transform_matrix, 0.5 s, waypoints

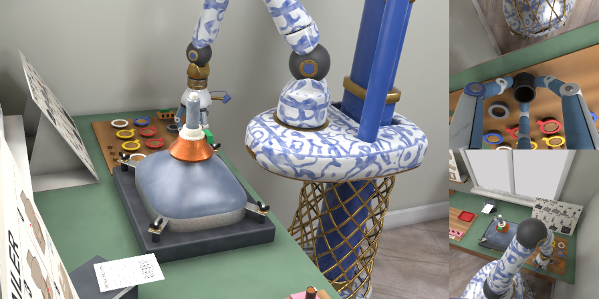R 307 -196 24, 0 0 -100, 76 65 0, 43, tips 0 -30 146, 25 15 147, -25 14 147. Base. Camera 819 1152 711, -37 -81 -46, -92 38 8
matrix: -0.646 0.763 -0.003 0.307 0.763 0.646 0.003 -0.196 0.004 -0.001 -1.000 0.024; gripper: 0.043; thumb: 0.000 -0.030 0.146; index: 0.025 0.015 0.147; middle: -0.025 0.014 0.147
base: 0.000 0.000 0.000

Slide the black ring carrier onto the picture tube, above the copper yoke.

matrix: -0.645 0.764 -0.007 0.306 0.764 0.645 0.008 -0.195 0.011 0.000 -1.000 0.021; gripper: 0.019; thumb: 0.000 -0.026 0.147; index: 0.020 0.011 0.146; middle: -0.019 0.011 0.146
base: 0.000 0.000 0.001
